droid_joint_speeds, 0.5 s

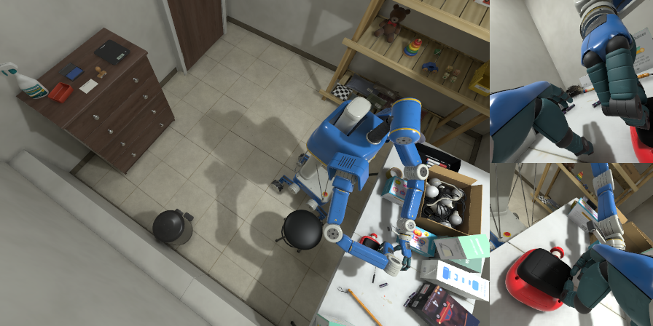R joints 31 59 -23 86 100 -88 -75, 522 -304 50, 0 0 -100, -8 100 0, 4, tips 17 33 106, 18 61 107, 6 43 74. L joints 66 5 -76 58 -11 -11 99, 626 -288 50, 20 -62 -76, -66 49 -57, 85, tips 15 3 124, 21 -97 125, 4 -97 125. Torso joints 506. Base. Camera -11 -936 1531, -26 28 -92, 70 71 2

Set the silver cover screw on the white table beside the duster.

[0.00, 0.00, 0.00, 0.00, 0.00, 0.00, 0.00, 1.00, 0.000, 0.005, 0.000, 0.001, -0.012, -0.001, 0.000, 0.000, 0.000, 0.00, 0.00, 0.00, 0.00, 0.00, 0.00, 0.00, 0.12, 0.000, 0.000, 0.000, 0.000, 0.000, 0.000, 0.000, 0.000, 0.000, 0.000, 0.000, 0.000, 0.000]
